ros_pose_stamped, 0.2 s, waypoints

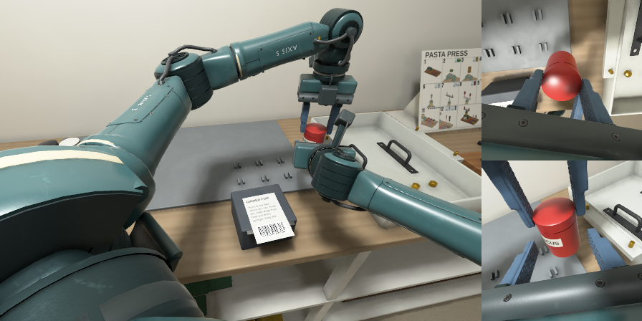R 529 239 144, 76 53 -37, 57 -82 0, 70. L 551 256 181, 0 -1 -100, 58 -81 1, 51. Base. Head 45 39. Camera 90 60 453, 55 55 -63, 70 -71 0
right_pose: {position: {x: 0.5286, y: 0.2395, z: 0.1440}, orientation: {x: -0.790, y: -0.250, z: -0.534, w: 0.166}}
right_gripper: {position: 0.0700}
left_pose: {position: {x: 0.5510, y: 0.2558, z: 0.1808}, orientation: {x: 0.952, y: 0.306, z: 0.001, w: 0.005}}
left_gripper: {position: 0.0509}
base: {forward: 0.0000, left: 0.0000, turn_left: 0.000}
head: {pan: 0.779, tilt: 0.679}

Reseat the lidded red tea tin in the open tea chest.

right_pose: {position: {x: 0.5476, y: 0.2525, z: 0.1346}, orientation: {x: -0.790, y: -0.250, z: -0.534, w: 0.166}}
left_pose: {position: {x: 0.5510, y: 0.2558, z: 0.1810}, orientation: {x: 0.952, y: 0.306, z: 0.001, w: 0.005}}
left_gripper: {position: 0.0401}
base: {forward: -0.0001, left: 0.0000, turn_left: 0.000}
